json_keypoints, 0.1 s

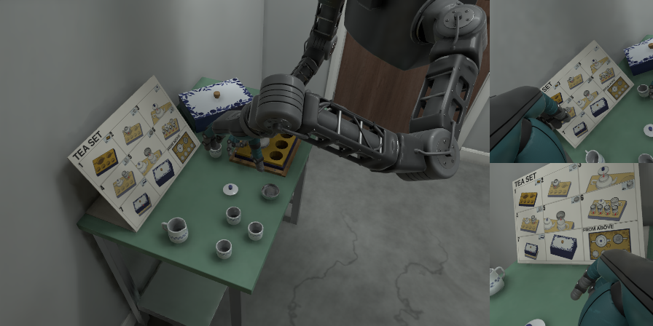R 466 -37 77, 45 65 -61, 82 -58 -1, 42, tips 15 7 125, 15 84 125, 6 44 73, -10 40 65. L 601 275 414, -1 -4 -100, -45 89 -3, 96, tips 15 12 123, 21 -106 124, 4 -106 125, -13 -107 122. Base. Camera 810 803 970, -27 -64 -72, -92 40 0
{"right": {"points": [411.9, -115.3, 150.4, 441.0, -19.3, 77.7, 491.5, -54.8, 77.3], "thumb": [15.4, 6.9, 124.7], "index": [15.1, 83.6, 125.2], "middle": [6.1, 43.7, 73.2], "ring": [-10.2, 40.4, 65.0]}, "left": {"points": [603.2, 279.7, 534.3, 575.3, 326.4, 412.7, 627.6, 222.9, 416.3], "thumb": [15.0, 12.0, 123.1], "index": [21.1, -105.6, 124.2], "middle": [4.0, -106.2, 125.3], "ring": [-12.5, -106.9, 121.5]}, "base": [0.0, 0.0, 0.000]}

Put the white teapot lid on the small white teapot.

{"right": {"points": [431.2, -84.7, 133.2, 467.5, 9.6, 60.7, 517.5, -32.5, 60.5], "thumb": [15.4, 5.5, 124.7], "index": [15.1, 88.2, 125.2], "middle": [6.1, 43.7, 74.5], "ring": [-10.2, 40.5, 66.4]}, "left": {"points": [603.3, 279.8, 534.5, 575.4, 326.4, 412.8, 627.7, 222.9, 416.5]}, "base": [-0.1, -0.2, 0.000]}
